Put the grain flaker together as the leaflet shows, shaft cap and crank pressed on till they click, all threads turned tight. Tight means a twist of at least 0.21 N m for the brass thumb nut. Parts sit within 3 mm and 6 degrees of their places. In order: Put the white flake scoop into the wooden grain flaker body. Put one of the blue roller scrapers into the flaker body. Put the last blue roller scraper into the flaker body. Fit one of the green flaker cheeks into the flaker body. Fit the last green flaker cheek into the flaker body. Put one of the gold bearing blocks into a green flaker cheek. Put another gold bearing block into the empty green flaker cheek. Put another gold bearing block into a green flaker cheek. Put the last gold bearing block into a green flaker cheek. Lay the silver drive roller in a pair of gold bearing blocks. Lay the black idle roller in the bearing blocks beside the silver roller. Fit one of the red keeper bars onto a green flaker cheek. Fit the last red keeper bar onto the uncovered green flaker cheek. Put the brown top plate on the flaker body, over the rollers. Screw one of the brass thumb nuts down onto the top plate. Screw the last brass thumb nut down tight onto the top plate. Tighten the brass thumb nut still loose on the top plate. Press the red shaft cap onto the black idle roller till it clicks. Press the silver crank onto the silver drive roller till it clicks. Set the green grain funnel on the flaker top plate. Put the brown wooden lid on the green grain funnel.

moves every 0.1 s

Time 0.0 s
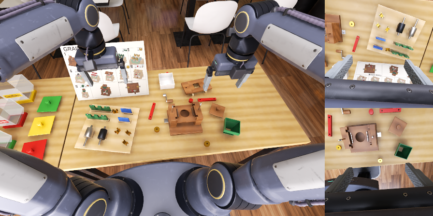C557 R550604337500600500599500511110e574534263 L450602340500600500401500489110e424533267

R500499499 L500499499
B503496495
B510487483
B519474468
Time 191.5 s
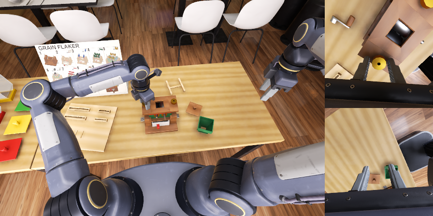C557 R591612336500600499471499404040e575534262 L477649348500600500567500426038e404597321

L500499499500445499500
L500499499500443499500e499490497
L499499499500443500500e501491498
L499499499499443500500
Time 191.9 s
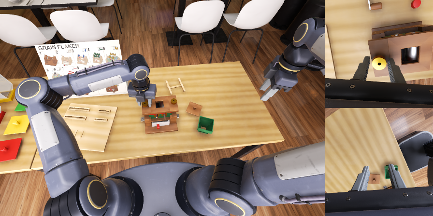C557 R591612336500600499471499404040e575534262 L477649348501600500600499498038e403593320

L499500499499443500500e501491498
L500500499500443500500
L500500499500443500500e501489497
L500499499500444500500
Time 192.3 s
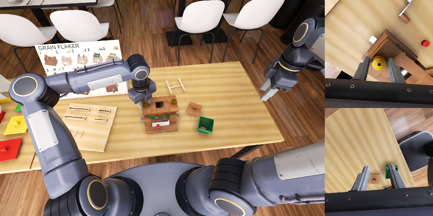C557 R591612336500600499471499404040e575534262 L477649348501600500569499573038e404588319

L499499499500444500500e501490497
L499499499500444500500
L499499499499444499500e503489497
L500499499500444499500
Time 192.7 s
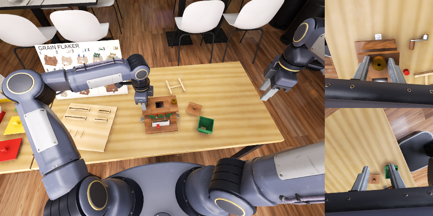C557 R591612336500600499471499404040e575534262 L477649348501600500494500600038e405583317

L500499499500444500500e503488496
L500499499500444500500
L500499499499443500500e504488496
L499499499500443499500
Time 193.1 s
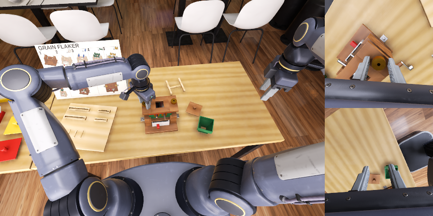C557 R591612336500600499471499404040e575534262 L477649348500600500431500572038e407577315

L499500499500442499500e504488496
L499499499500443500500
L500500499499444500500
L500499499499444500500e507487495
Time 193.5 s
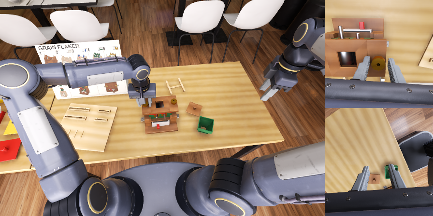C557 R591612336500600499471499404040e575534262 L477649348500600500401500488038e409571313

L500499499500443499500
L500499499500442499500e506487494
L499499499500443500500
L499499499500444500500e508488495
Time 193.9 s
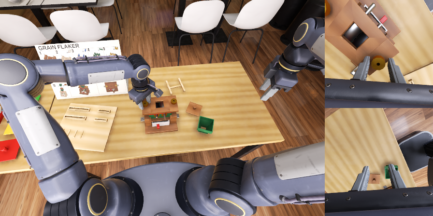C557 R591612336500600499471499404040e575534262 L477649348500600500442500418038e412565310

L500499499500443500500
L500500499500444499500
L500499500500443499500e510488494
L499499499499448500500
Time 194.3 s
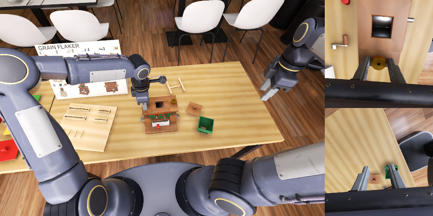C557 R591612336500600499471499404040e575534262 L477649348501600500520500402038e416560308

L499499499499459500500e513486493
L500500498500470500500e523477488
L500500498500476500500e538470482
L500499499500476500500e549468477
